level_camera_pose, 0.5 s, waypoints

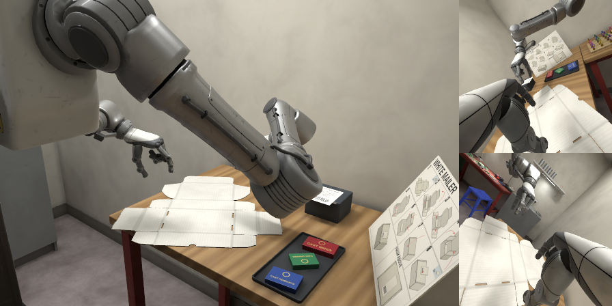R 61 442 1048, -14 96 24, -77 -26 58, 46, tips 12 8 133, 16 94 135, 6 47 80, -11 43 71. L -219 445 1055, 25 97 -2, -96 26 7, 45, tips 12 -9 133, 17 -93 135, 6 -47 80, -11 -44 71. Base. Camera 618, 0 34 94, 100 -1 0
R515611512486596524423474558046t500500500i500500500m500500500r500500500 L445611514525597498404526507045t500500500i500500500m500500500r500500500 B500500500

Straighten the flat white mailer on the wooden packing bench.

R509612508477597513417474549045i500499499 Lm500500499 B500499500
